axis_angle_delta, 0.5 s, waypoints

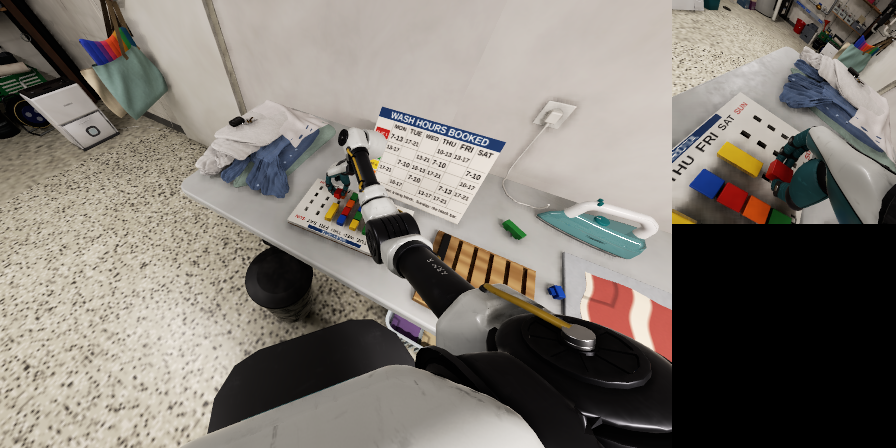R 628 -212 822, -14 -3 -99, 67 73 -11, 19, tips 15 31 124, 23 65 125, 6 65 125, -10 42 56, -22 42 51. Base. Head -17 52. Camera 88 -25 1419, 55 -18 -81, -30 -95 1

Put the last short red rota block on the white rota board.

position: 0.0 0.0 -1.5; rotation: 0.51 -0.86 -0.08 0.3; gripper: 0.5; thumb: 0.1 1.6 -0.5; index: -0.1 -0.8 -0.2; middle: 0.0 -0.8 -0.3; ring: 0.0 0.0 0.0; little: 0.0 0.0 0.0
base: 0.0 0.0 0.0
head: 0.1 -0.1
